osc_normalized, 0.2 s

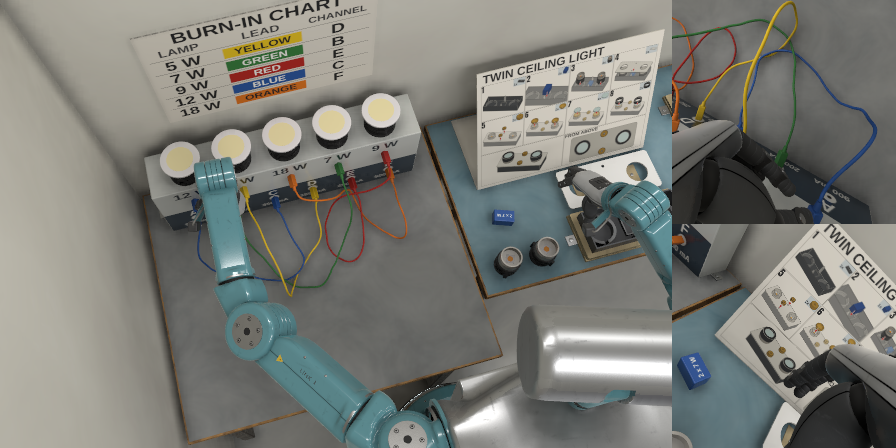R 443 -271 154, -8 0 -100, 100 0 -8, 96, tips 15 -12 123, 21 106 124, 4 106 125. L 644 469 171, 39 60 -70, 14 71 69, 7, tips 19 -33 124, 16 -65 126, 6 -45 64. Base. Camera 63 342 1445, 35 -9 -93, -27 -96 -1

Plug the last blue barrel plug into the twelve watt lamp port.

[0.000, 0.000, 0.000, 0.000, 0.000, 0.000, -1.00, 0.000, 0.000, 0.000, 0.000, 0.000, 0.000, 0.000, 0.000, 0.000, -0.151, -0.095, 0.178, -0.118, -0.013, 0.103, 0.62, -0.005, 0.020, 0.001, 0.001, -0.010, -0.003, 0.000, 0.004, 0.027, 0.000, 0.000, 0.000]
